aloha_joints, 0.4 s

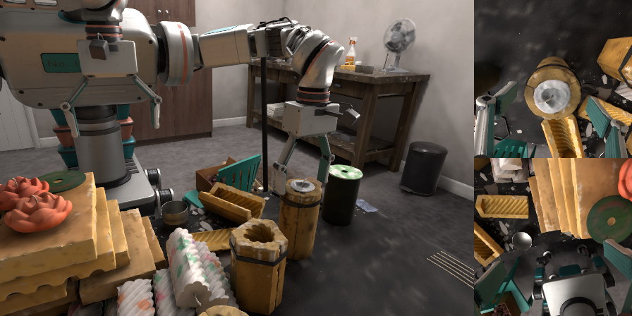R joints 137 8 -92 96 -105 108 -127, 529 30 887, 0 0 -100, 0 -100 0, 144. L joints -50 136 71 77 132 -100 -119, 723 380 781, 0 0 -100, 0 -100 0, 108. Torso joints 115. Camera 1162 -22 1071, -82 44 -38, 46 89 2
[-0.865, 2.366, 1.236, 1.345, 2.308, -1.741, -2.073, 0.75, 2.383, 0.131, -1.599, 1.669, -1.834, 1.889, -2.216, 1.00, 0.115]

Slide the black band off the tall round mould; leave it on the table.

[-0.905, 2.368, 1.230, 1.346, 2.265, -1.686, -2.093, 0.75, 2.383, 0.131, -1.599, 1.669, -1.834, 1.889, -2.216, 1.00, 0.115]
